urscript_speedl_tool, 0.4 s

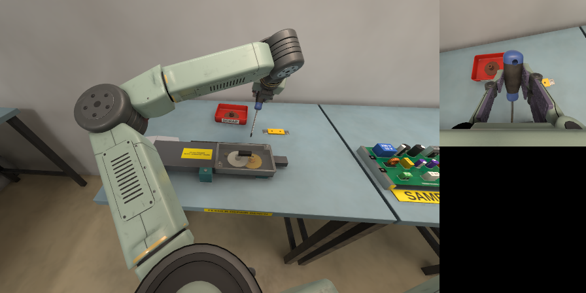R 150 276 541, 8 71 70, 97 10 -21, 32. Base. Head -17 45. Camera 458, 0 71 71, 100 0 0

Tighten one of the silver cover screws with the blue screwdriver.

speedl(in_tool([-0.076, 0.014, 0.022, 0.07, 0.18, -0.37]), a=5)
rq_move(254)
set_base([0.000, 0.000, 0.000])
set_head([0.00, 0.00])
